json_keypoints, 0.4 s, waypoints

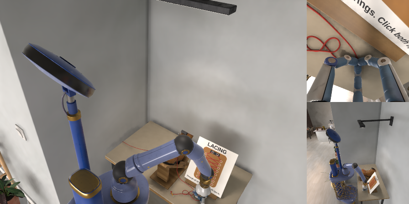R 402 -304 802, 0 1 -100, 9 -100 -1, 0, tips 0 -7 134, 6 4 134, -6 4 134. Base. Camera -517 -618 2174, 65 50 -57, 62 -79 2
{"arm": {"points": [402.5, -305.0, 922.5, 401.0, -294.1, 802.6, 402.7, -314.0, 802.4], "thumb": [0.0, -7.4, 134.2], "index": [5.8, 3.7, 134.2], "middle": [-6.1, 3.7, 133.8]}, "base": [0.0, 0.0, 0.000]}

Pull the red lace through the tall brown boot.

{"arm": {"points": [402.9, -304.0, 954.4, 401.1, -294.2, 834.4, 402.8, -314.1, 834.4], "thumb": [0.0, -1.5, 130.1], "index": [-0.2, -0.1, 129.3], "middle": [0.6, -0.4, 128.8]}}
